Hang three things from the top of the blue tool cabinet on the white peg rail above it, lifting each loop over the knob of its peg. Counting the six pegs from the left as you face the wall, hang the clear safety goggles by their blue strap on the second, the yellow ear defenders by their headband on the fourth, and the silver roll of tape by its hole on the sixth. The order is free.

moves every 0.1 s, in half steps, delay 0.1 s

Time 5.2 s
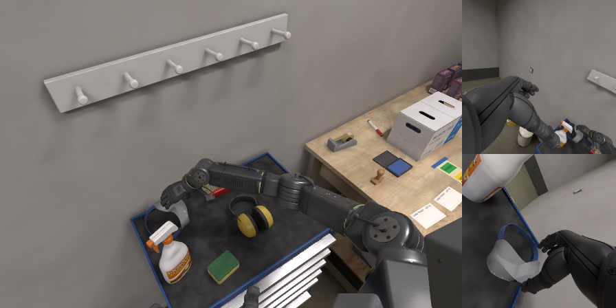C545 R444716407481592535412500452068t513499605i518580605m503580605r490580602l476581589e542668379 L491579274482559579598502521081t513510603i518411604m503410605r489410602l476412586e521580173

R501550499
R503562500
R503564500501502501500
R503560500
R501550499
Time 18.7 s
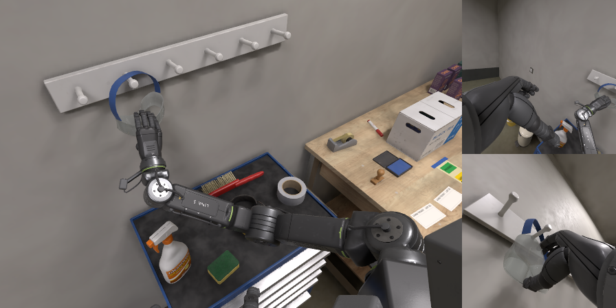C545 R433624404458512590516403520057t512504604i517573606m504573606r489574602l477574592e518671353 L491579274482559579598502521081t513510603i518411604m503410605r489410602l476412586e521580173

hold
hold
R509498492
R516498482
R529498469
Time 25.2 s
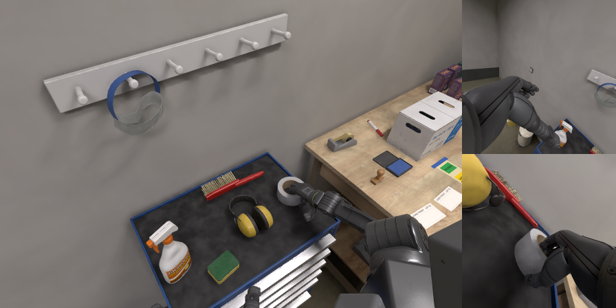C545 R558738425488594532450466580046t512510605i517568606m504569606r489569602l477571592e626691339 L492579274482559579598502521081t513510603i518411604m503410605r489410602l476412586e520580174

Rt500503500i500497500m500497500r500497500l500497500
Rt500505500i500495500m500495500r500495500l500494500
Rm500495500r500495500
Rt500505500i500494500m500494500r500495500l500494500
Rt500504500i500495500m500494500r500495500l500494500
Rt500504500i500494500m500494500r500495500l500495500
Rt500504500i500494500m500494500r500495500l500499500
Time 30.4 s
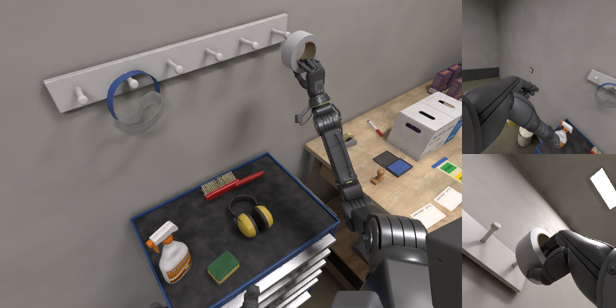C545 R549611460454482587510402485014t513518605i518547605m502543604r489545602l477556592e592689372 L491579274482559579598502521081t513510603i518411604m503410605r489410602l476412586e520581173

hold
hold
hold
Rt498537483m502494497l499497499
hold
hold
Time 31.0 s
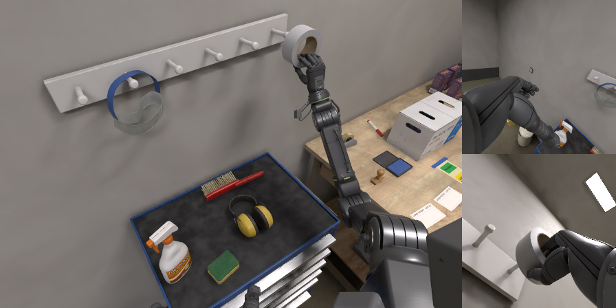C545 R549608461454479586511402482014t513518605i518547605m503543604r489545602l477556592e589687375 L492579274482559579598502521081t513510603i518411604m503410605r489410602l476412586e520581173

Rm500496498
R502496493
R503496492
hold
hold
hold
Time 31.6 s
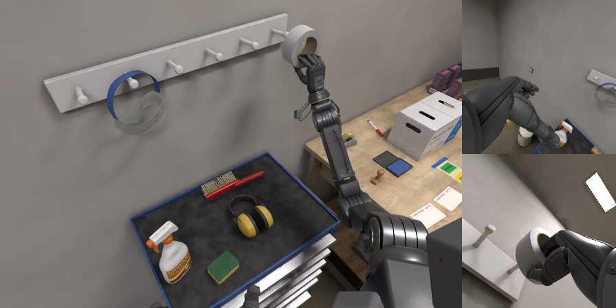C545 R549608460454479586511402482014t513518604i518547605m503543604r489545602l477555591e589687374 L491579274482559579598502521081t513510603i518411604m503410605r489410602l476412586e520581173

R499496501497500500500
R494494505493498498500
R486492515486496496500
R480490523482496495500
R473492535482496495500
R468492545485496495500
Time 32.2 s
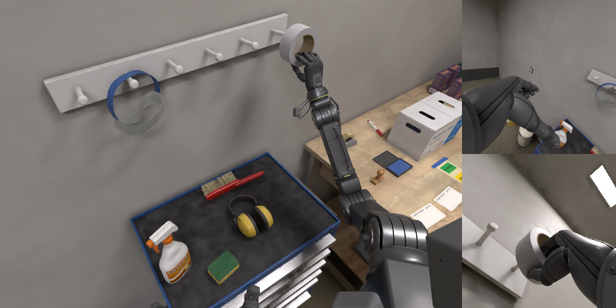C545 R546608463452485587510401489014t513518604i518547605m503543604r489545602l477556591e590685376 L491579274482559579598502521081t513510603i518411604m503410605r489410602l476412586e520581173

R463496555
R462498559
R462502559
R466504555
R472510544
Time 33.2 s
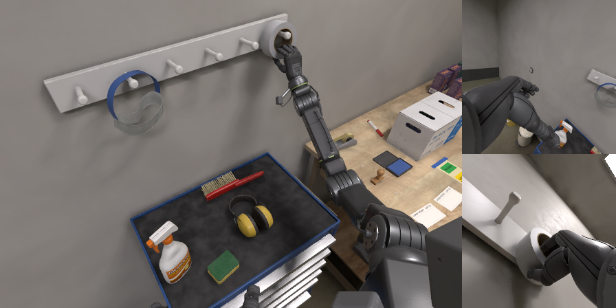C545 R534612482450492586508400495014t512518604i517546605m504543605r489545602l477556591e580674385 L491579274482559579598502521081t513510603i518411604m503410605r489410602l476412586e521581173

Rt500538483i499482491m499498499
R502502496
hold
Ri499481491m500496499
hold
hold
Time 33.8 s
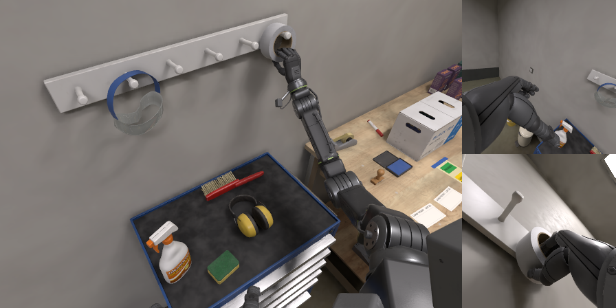C545 R534614482450492586508400495014t512519604i517547605m503544606r489546602l476556591e580675385 L491579274482559579598502521081t513510603i518411604m503410605r489410602l476412586e520581173

Rt499520495i500490496m500498499r501497499l500499500
Rt500499500i501500500m500500499r500499500l500499500
Rt500499500i501501500m500501500r500501500l500501500
Rt500499500i500501500m500502500r500502500l500502500
Rt500499500i500502500m500502500r500502499l500503500
Rt500498499i500502499m500503499r500503499l500503500
Rt500495499i500510499m500511499r500511500l500506500
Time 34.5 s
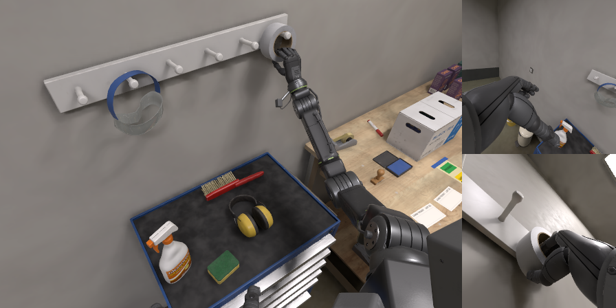C545 R534614482450492587508400495019t512516605i517550606m503546606r489548602l477559592e580675385 L492579274482559579598502521081t513510603i518411604m503410605r489410602l476412586e520580174

Rt500492500i500517499m500516500r499515500l500509500
Rt500496500i500513500m500515500r500513500
Rt500501500i500506500l500503500
Rm500504500r501503500
Rt500503500l500499500
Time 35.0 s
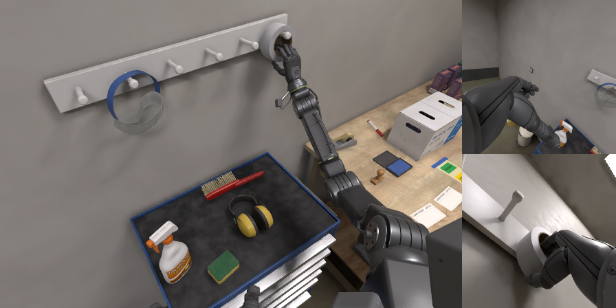C545 R534614482450492587508400495041t512511604i517565605m503563605r489564602l477568592e580675385 L491579274482559579598502521081t513510603i518411604m503410605r489410602l476412586e520581173

hold
hold
R506498489t500494500i500506500m500506500r500506500l500506500
R514498479t500488500i500512500m500512500r500512500l501509500
R523498463t500485500i500515500m500515500r500514500l501511498
R532498449r500510500
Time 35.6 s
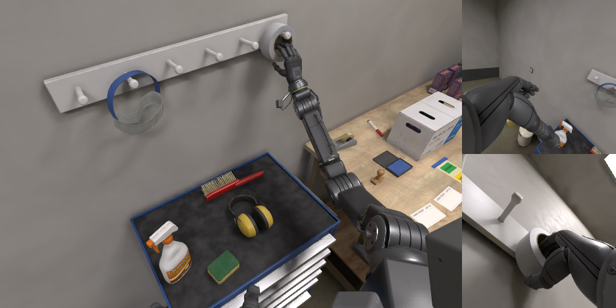C545 R535614480450492587508400496055t512506604i517573605m503573605r489573602l477575592e581676384 L491579274482559579598502521081t513510603i518411604m503410605r489410602l476412586e520581173

R537500434500500497500t500495500l500505498
R538506426500500494500r500502500l499503499
R524518425499498487500
R505530428500498479500
R482550438499496469500
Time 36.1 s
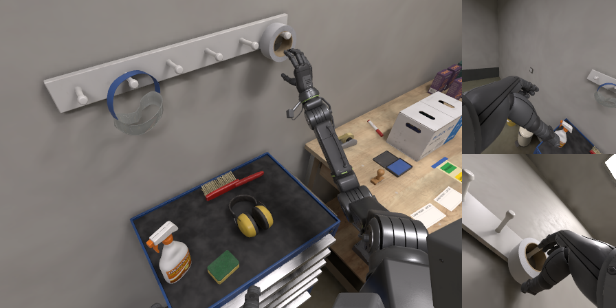C545 R541616467450495586504400496070t512498604i517581605m503581605r489581602l477581589e590683378 L492579274482559579598502521081t513510603i518411604m503410605r489410602l476412586e520581173

R462566446496496460500
R452580452494494454500
R447588453491492451500
R449592455490490450500
R451594455488490451500
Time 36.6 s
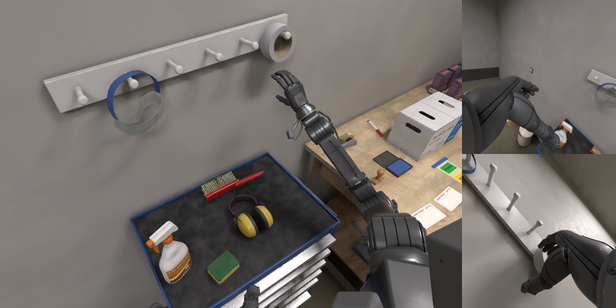C545 R533632457448513585475403500070t512498604i517581605m503581605r489581602l476581589e604684372 L491579274482559579598502521081t513510603i518411604m503410605r489410602l476412586e520580174

R457596455487490450500
R461598454487490450500
R467598452487488450500
R471598450486486451500e556422514
R477596451486484451500
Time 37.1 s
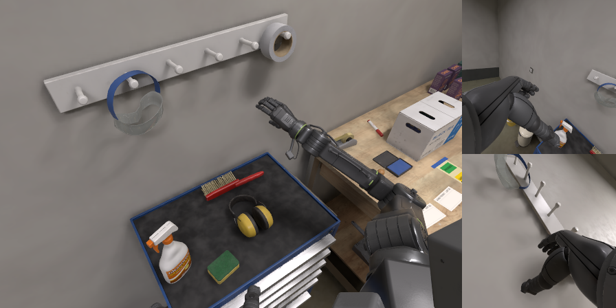C545 R524653448452538579443418504070t512498604i517581605m503581605r489581602l476581589e617676371 L492579274482559579598502521081t513510603i518411604m503410605r489410602l476412586e520580174

R481594449484484452500
R486592448485482454500
R486590445485480454500e519418524
R490588444485478454500e507430523
R494586443485476454500e502452517
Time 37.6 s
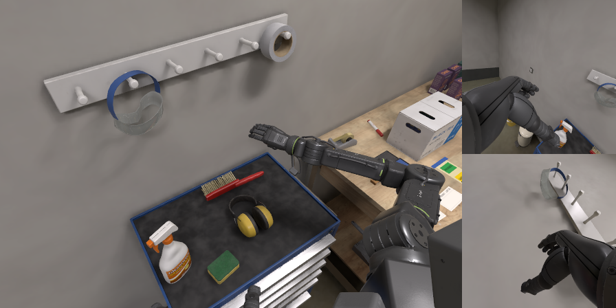C545 R520673438459560569419442503070t512498604i517581605m503581605r489581602l476581589e625659375 L492579274482559579598502521081t513510603i518411604m503410605r489410602l476412586e520580174

R500582441485474457500e501470510
R502578436485472460500e498484507
R505574437485470460500e497492506
R508570434485468462500e494496505
R509564433483466464500e493496507
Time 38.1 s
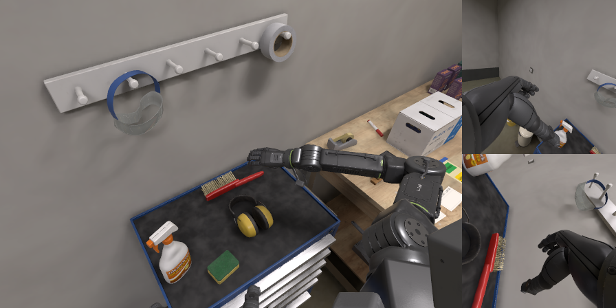C545 R521691426469577555406468491070t512498604i517581605m503581605r489581602l476581589e625653377 L492579274482559579598502521081t513510603i518411604m503410605r489410602l476412586e520580174

R511560431483464467500e493498507
R512556430483462469500e488510505
R514552431483460469500e492524500
R515550433484460474500e490534495
R515548436484462477500e488544492
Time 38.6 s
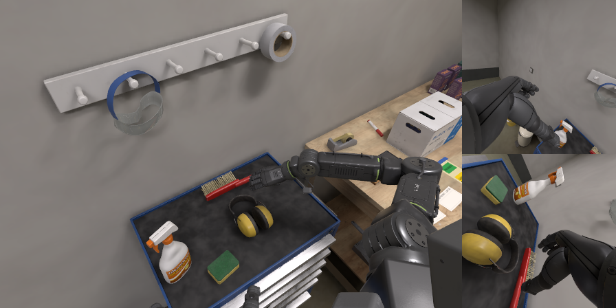C545 R523704411476589539406488469070t512498604i517581605m503581605r489581602l476581589e624654378 L492579274482559579598502521081t513510603i518411604m503410605r489410602l476412586e520581174

R513546445485468484500e488546489
R511542458488474487500e486548488
R507536472492482491500e489540488
R504528483e491532490
R502518490
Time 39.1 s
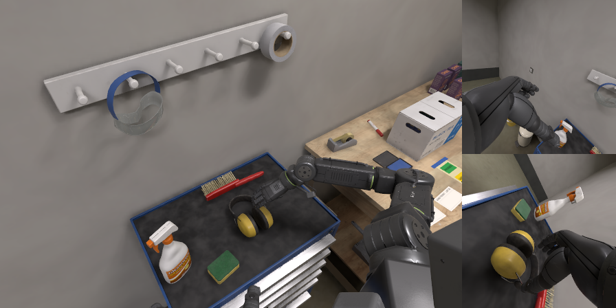C545 R525713402480594527413495451070t512498604i517581605m503581605r489581602l476581589e621663376 L492579274482559579598502521081t513510603i518411604m503410605r489410602l476412586e520580174

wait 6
R501498499
hold
hold
R499508501
R496520501
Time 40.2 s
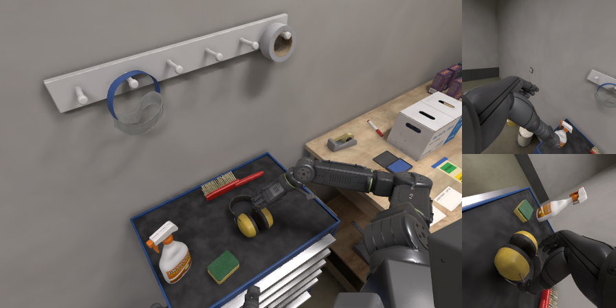C545 R525715401480594526413495450070t512498604i517581605m503581605r489581602l476581589e621666375 L492579274482559579598502521081t513510603i518411604m503410605r489410602l476412586e520580173

R494538503
R493554501
R494564500
R497568500
R501562499
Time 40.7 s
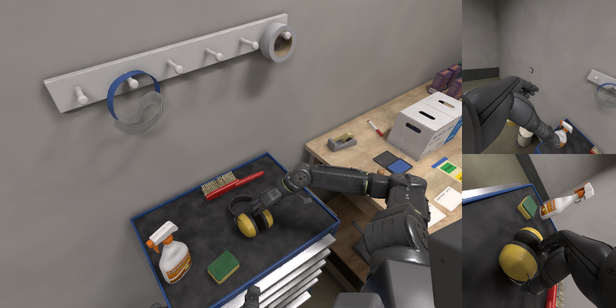C545 R524723402480594526413495450070t512498604i517581605m503581605r489581602l476581589e618668376 L492579274482559579598502521081t513510603i518411604m503410605r489410602l476412586e520580173

R501554499
R502540496
R502526496
hold
R501504499
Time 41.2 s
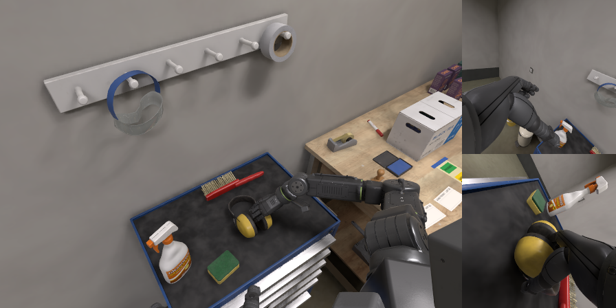C545 R524734402480594526413495451070t512498604i517581605m503581605r489581602l476581589e616672374 L492579274482559579598502521081t513510603i518411604m503410605r489410602l476412586e520580173

hold
hold
Ri501499501
Rm501500500
Rt500507500i500498500m500495500r500495500l500496502
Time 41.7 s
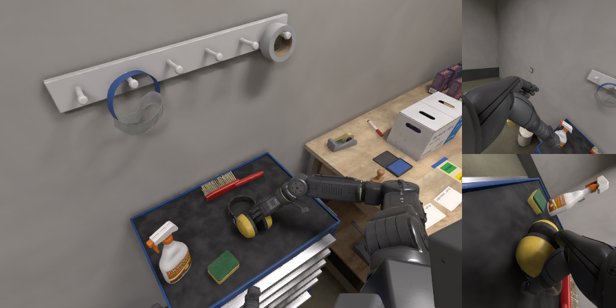C545 R524735402480594526413495451070t512498604i517581605m503580605r489581602l476581589e616673374 L492579274482559579598502521081t513510603i518411604m503410605r489410602l476412586e520580173

Ri500499500m500495500
Rt500506500i500501500m500495500r500495500l500496502
Rt500506500m500495500r500495500l501496501
Rt500506500m500495500r500495500l501495501
Rt500505500m500501500r500495500l500495500
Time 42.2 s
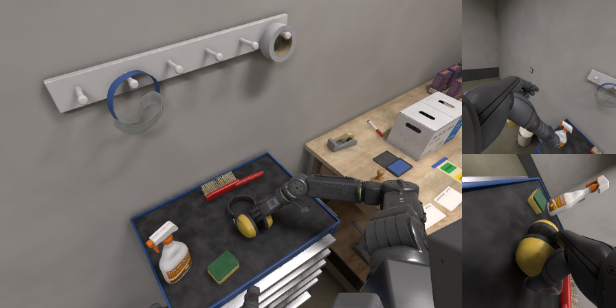C545 R524735402480594526413495451060t512506604i518581605m503575605r489575602l477576591e615673374 L491579274482559579598502521081t513510603i518411604m503410605r489410602l476412586e520580173

Rt500505500m500502500r500495500l499502499
Rt500505500r500495500
Rr500500499
Rt501505500i500496501m500497500r500501500
Rt502519497i499488501m500493499r500499500
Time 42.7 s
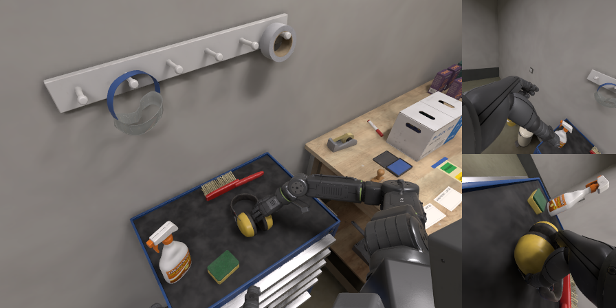C545 R524735402480594526413495450054t512512604i518582605m503574605r489572602l477572593e616673374 L492579274482559579598502521081t513510603i518411604m503410605r489410602l476412586e520580173

Rt503532491i499481501m500489498r500495500l500502500
Rt503535488i499483500m500489498
Rt504537487i500487499m500486498r500494500
Ri500487499
Rl500499500
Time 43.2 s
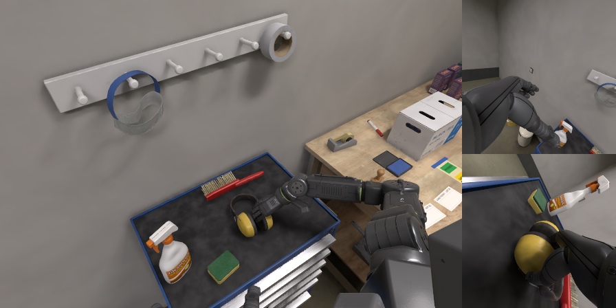C545 R524735402480594526413496451045t513514605i517573606m503572605r489571602l477574592e616672374 L492579274482559579598502521081t513510603i518411604m503410605r489410602l476412586e520580173

Rt503536486
hold
R500498497
R500490497
R500480497500500503500
R497460497
R493440495504500504500t501536486m501486497r501494499l500499500e512476508
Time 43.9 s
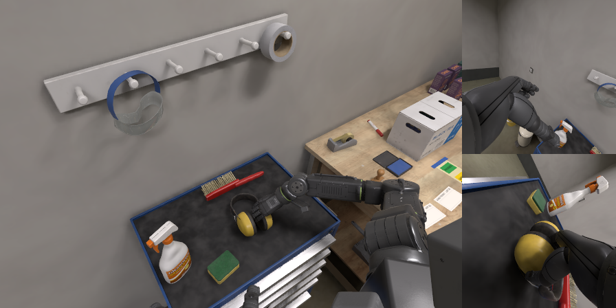C545 R524733402480594526413495450045t514515604i517573606m503572605r489571602l477573592e616672375 L491579274482559579598502521081t513510603i518411604m503410605r489410602l476412586e520580173

R483418493510500508500e511470512
R471404489517500509500
R451396485525498515500
R436392482532498520500
R426390481538498525500
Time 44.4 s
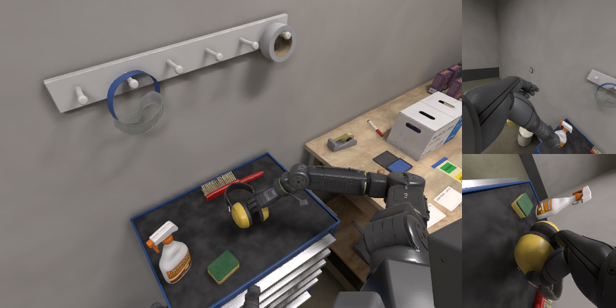C545 R518716401474590535414495450045t513515604i517573606m503572605r490571602l477571592e618667377 L492579274482559579598502521081t513510603i518411604m503410605r489410602l476412586e520580174

R423390483543500526500
R426390486544498528500
R434392492544498528500
R444392497545498529500
R452392503545498529500
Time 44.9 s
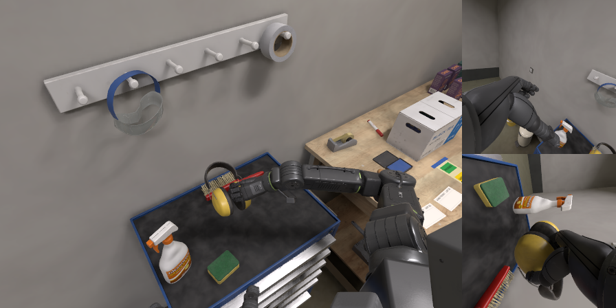C545 R502694400460570559415495447045t513515604i517573606m503572605r490571602l477572592e612668379 L491579274482559579598502521081t513510603i518411604m503410605r489410602l476412586e520580174

R461392511545498529500
R468392515544498528500
R476392521544500528500
R484394528544500528500
R495394534545500529500t501536487i501487500r500494500
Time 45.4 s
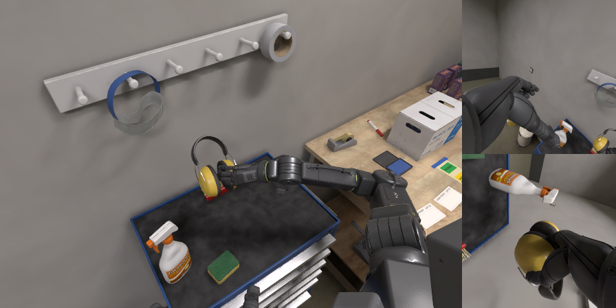C545 R494671404448540576416496445045t513515604i517573606m504572605r490571602l477572592e607670381 L491579274482559579598502521081t513510603i518411604m503410605r489410602l476412586e520580174

R504394540545498529500
R513394547545498529500
R520394552545498526500
R528394558545500526500
R536396564545500526500
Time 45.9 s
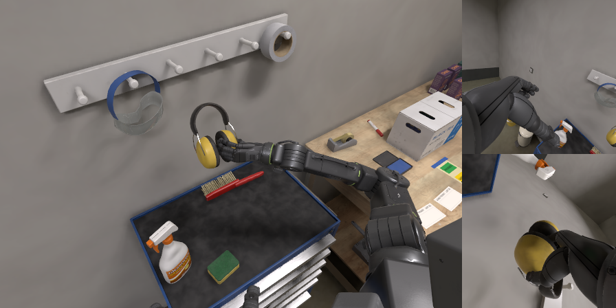C545 R494649414443504582418498443045t512515604i519573606m504572605r490572602l477572592e608669381 L491579274482559579598502521081t513510603i518411604m503410605r489410602l476412586e520580173

R546396569544500528500
R551398572544500528500
R550406568540500526500
R544418558536500522500
R533438543526500517500
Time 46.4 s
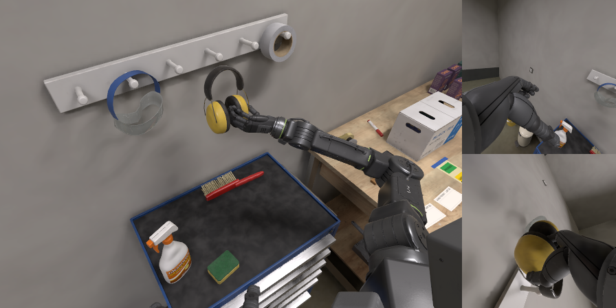C545 R503628429445469578418500442045t512515604i519573606m504572605r490572602l477572592e614659383 L492579274482559579598502521081t513510603i518411604m503410605r489410602l476412586e520580173

R524456530518500511500
R515474514
hold
R504492499501502501500
hold
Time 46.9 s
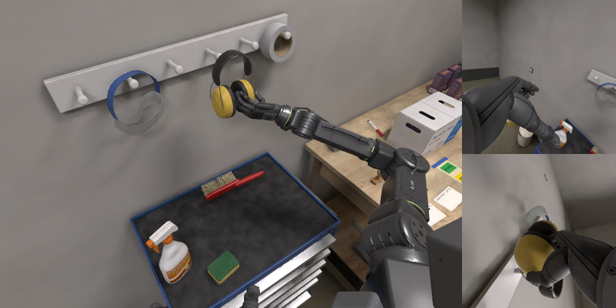C545 R507620434447458574419501442045t512515604i519573606m504572605r490572602l477572592e616652384 L491579274482559579598502521081t513510603i518411604m503410605r489410602l476412586e520580173

hold
R503498497500500503500
Rt503536486
hold
hold
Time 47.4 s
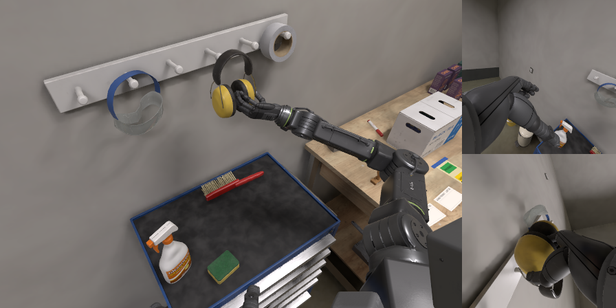C545 R507620434448457574418500442045t512515604i519573606m504572605r490572602l477572592e615653384 L491579274482559579598502521081t513510603i518411604m503410605r489410602l476412586e520580173

R499496501501500499500
R494496508
R486496523504502499500
R478498536
R471498548504502499500
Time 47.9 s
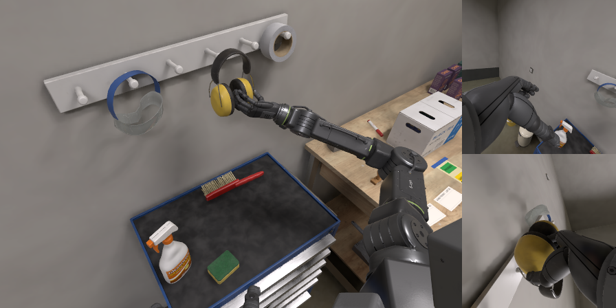C545 R505620437448457573418502443045t512515604i519573606m504572605r490572602l477572592e614652385 L492579274482559579598502521081t513510603i518411604m503410605r489410602l476412586e520580173

R464500556t504536486i499487499
R461500562
R460500563
R463504558
R468508551
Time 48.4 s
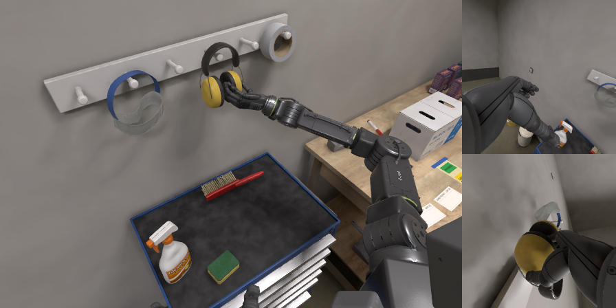C545 R497621449448456573418503443045t513515604i518573606m504572605r490572602l477572592e605646391 L491579274482559579598502521081t513510603i518411604m503410605r489410602l476412586e520580173

R478516536
R488520522
R495524510
R500524503
R501520499
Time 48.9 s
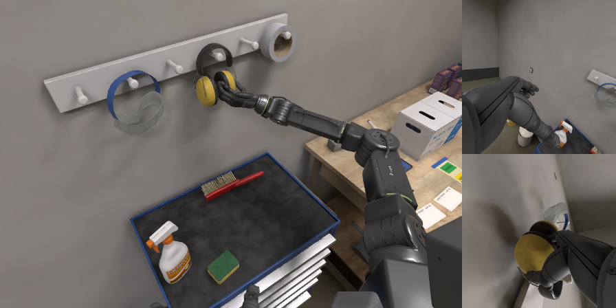C545 R493625456448456573418503443045t513515604i518573606m504572605r490572602l477572592e597643394 L491579274482559579598502521081t513510603i518411604m503410605r489410602l476412586e520580173

R502514496
R502508496
hold
hold
hold
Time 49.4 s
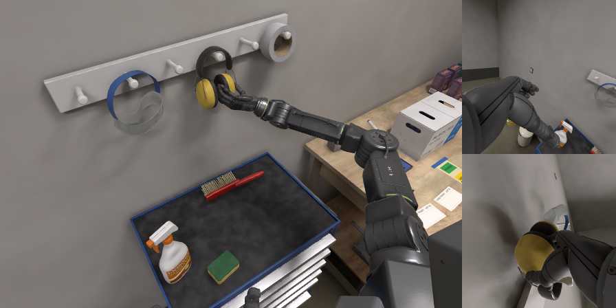C545 R493627456448456573418503443045t513515604i517573606m503572605r489571602l477572592e596643394 L492579274482559579598502521081t513510603i518411604m503410605r489410602l476412586e520580173

R503498500500500500500 L503498500
hold
hold
hold
R503496497
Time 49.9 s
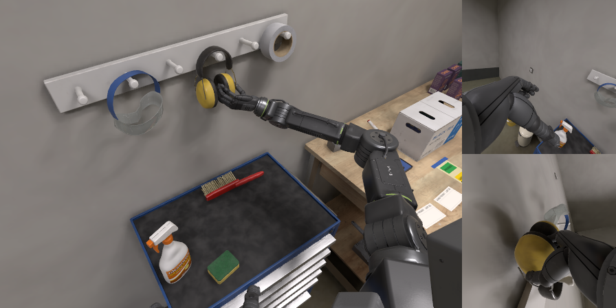C545 R493627456448456573418503443045t513515604i517573606m503572605r489571602l477572592e596643394 L492579274482559579598502521081t513510603i518411604m503410605r489410602l476412586e520580174

hold
Rt502535487
hold
L502498496
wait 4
Rt500521495i500493500m500492499r500497500
Rt500502500i500499500m500499500r500499500
Rt500499500i500501500m500501500r500501500l500501500
Rt500499500i500502500m500502500r500502500l501500500
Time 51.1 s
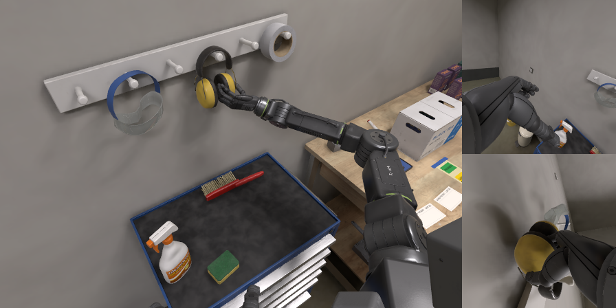C545 R493627456448456573418503443048t513513605i518574606m504572606r489572602l477572592e597643394 L491579274482559579598502521081t513510603i518411604m503410605r489410602l476412586e520580173

Rt500499500i500502500m500502500r500502500l500502500
Rt500499500i500503500m500503500r500503500l500503500
Rt500490499i500509500m500508500r500508500l499508497
Rt500488499i500509500m500511499r500508500l499507497
Rt500491500i500508499m500511499r500505500l499506498
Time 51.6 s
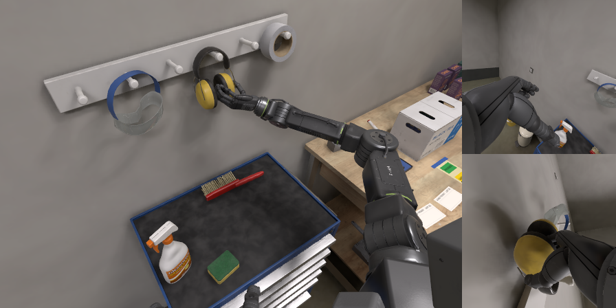C545 R493627456448456573418503443061t513507604i518582606m504578606r489579602l478576591e597643394 L491579274482559579598502521081t513510603i518411604m503410605r489410602l476412586e520580173

Ri500505498r500499500l499503499
Ri500502499m500509498r500497500l500501500
Ri499500500m500508498r500497500
Ri499498501
Ri500496502
